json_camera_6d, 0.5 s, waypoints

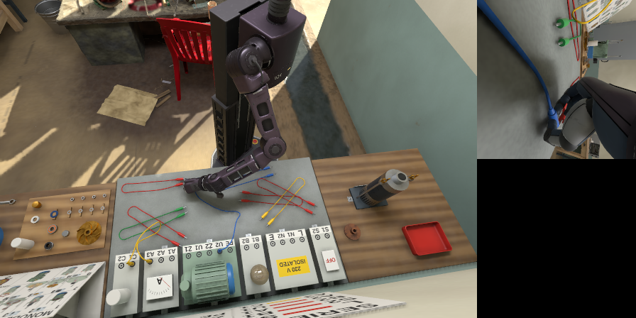R -223 115 1081, -35 -17 92, -87 42 -25, 4, tips 14 24 92, 16 44 91, 6 36 59, -8 34 52, -18 33 48. Base. Camera 1026, 3 -45 -89
{"arm": {"position": [-0.223, 0.115, 1.081], "rotation": [0.344, 0.892, 0.294, -0.873, 0.419, -0.250], "gripper": 0.004, "thumb": [0.014, 0.024, 0.092], "index": [0.016, 0.044, 0.091], "middle": [0.006, 0.036, 0.059], "ring": [-0.008, 0.034, 0.052], "little": [-0.018, 0.033, 0.048]}, "base": [0.000, 0.000, 0.000]}

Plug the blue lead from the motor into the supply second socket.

{"arm": {"position": [-0.224, 0.108, 1.068], "rotation": [0.344, 0.892, 0.294, -0.873, 0.419, -0.250], "gripper": 0.000, "thumb": [0.017, 0.049, 0.074], "index": [0.022, 0.022, 0.069], "middle": [0.006, 0.036, 0.054], "ring": [-0.008, 0.034, 0.049], "little": [-0.018, 0.034, 0.044]}, "base": [0.000, 0.000, 0.000]}
